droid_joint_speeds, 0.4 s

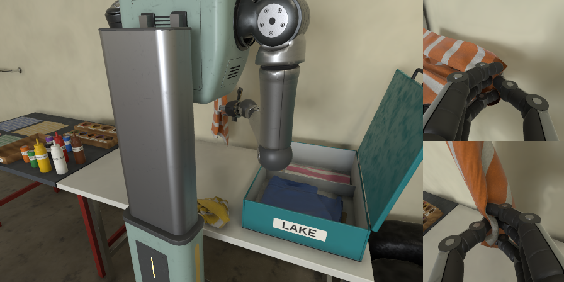R joints 2 4 -30 100 -22 -24 113, 544 136 274, 62 74 -28, 69 -68 -25, 0, tips 0 -9 145, 23 -3 144, 0 7 149, -23 -6 143. L joints 108 46 -114 131 -71 -53 -3, 587 221 438, 82 8 -57, 57 5 82, 0, tips 0 8 144, 23 3 144, 0 -8 148, -23 3 144. Torso joints 923. Base. Camera -549 -420 648, 79 46 -41, 50 -86 -1

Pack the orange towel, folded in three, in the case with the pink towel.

[0.06, 0.07, 0.11, 0.06, -0.16, -0.03, 0.15, 1.00, 0.000, 0.000, 0.000, 0.000, 0.000, 0.000, 0.000, 0.000, 0.000, 0.000, 0.000, 0.000, -0.02, -0.04, 0.00, -0.02, -0.02, -0.01, 0.04, 1.00, 0.000, 0.000, 0.000, 0.000, 0.000, 0.000, 0.000, 0.000, 0.000, 0.000, 0.000, 0.000, 0.000, 0.000, 0.000, 0.000]
